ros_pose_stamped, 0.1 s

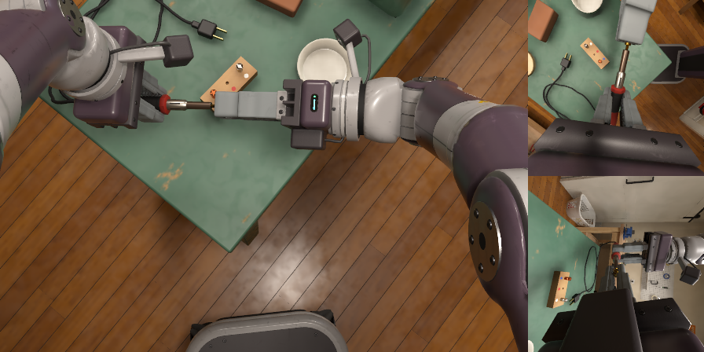R 531 5 161, 19 96 -22, -12 25 96, 9. L 548 97 143, -2 -24 -97, -98 19 -2, 19. Camera 339 -13 824, 16 -2 -99, -11 -99 0
right_pose: {position: {x: 0.5306, y: 0.0055, z: 0.1608}, orientation: {x: 0.012, y: 0.781, z: 0.613, w: 0.115}}
right_gripper: {position: 0.0089}
left_pose: {position: {x: 0.5477, y: 0.0967, z: 0.1430}, orientation: {x: 0.632, y: -0.765, z: 0.087, w: 0.087}}
left_gripper: {position: 0.0187}

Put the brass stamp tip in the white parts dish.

right_pose: {position: {x: 0.5309, y: 0.0055, z: 0.1610}, orientation: {x: -0.179, y: 0.764, z: 0.565, w: 0.256}}
right_gripper: {position: 0.0000}
left_pose: {position: {x: 0.5483, y: 0.0967, z: 0.1432}, orientation: {x: 0.634, y: -0.763, z: 0.087, w: 0.086}}
left_gripper: {position: 0.0001}
